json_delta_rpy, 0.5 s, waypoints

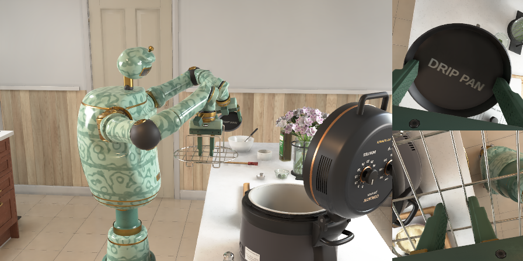R 380 -266 357, 0 -1 -100, -100 -1 0, 28. L 422 318 356, 17 54 -82, 98 -5 17, 96. Base. Camera 553 -1746 792, -14 96 -23, 99 14 0

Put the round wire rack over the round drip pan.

{"right": {"position": {"x": -0.1, "y": 1.6, "z": 1.1}, "rotation": {"roll": -0.1, "pitch": 0.0, "yaw": 0.0}, "grip": 0.00}, "left": {"position": {"x": -0.2, "y": 1.5, "z": -0.2}, "rotation": {"roll": -0.1, "pitch": 0.0, "yaw": 0.0}, "grip": 0.91}, "base": {"forward": 21.9, "left": -61.0, "turn_left": -3.0}}
